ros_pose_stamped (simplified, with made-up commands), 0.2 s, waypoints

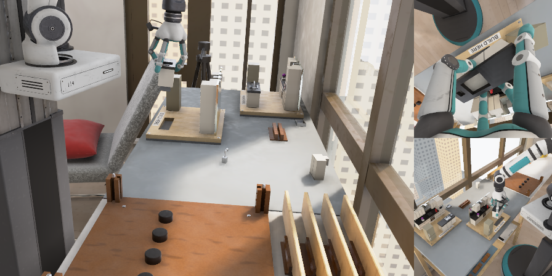R 293 311 210, -7 -5 -100, 91 40 -8, 51, tips 0 -34 146, 94 -31 143, 19 27 146, -19 27 146, -99 -32 141. Base. Camera 927 -975 518, -33 87 -37, 93 36 4
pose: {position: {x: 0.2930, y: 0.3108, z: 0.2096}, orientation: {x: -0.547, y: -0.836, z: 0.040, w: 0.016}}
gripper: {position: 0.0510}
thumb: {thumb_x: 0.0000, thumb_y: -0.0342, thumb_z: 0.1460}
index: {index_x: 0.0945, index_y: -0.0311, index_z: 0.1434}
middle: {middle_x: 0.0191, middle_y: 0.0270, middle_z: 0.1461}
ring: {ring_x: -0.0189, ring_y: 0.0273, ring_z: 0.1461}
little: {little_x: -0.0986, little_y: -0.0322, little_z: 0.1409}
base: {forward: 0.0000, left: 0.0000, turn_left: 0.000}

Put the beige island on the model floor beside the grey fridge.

pose: {position: {x: 0.3041, y: 0.2905, z: 0.1630}, orientation: {x: -0.579, y: -0.814, z: 0.044, w: 0.014}}
gripper: {position: 0.0365}
thumb: {thumb_x: 0.0000, thumb_y: -0.0238, thumb_z: 0.1422}
index: {index_x: 0.0991, index_y: -0.0327, index_z: 0.1399}
middle: {middle_x: 0.0155, middle_y: 0.0185, middle_z: 0.1431}
ring: {ring_x: -0.0159, ring_y: 0.0193, ring_z: 0.1431}
little: {little_x: -0.1004, little_y: -0.0329, little_z: 0.1394}
base: {forward: 0.0002, left: -0.0001, turn_left: 0.000}
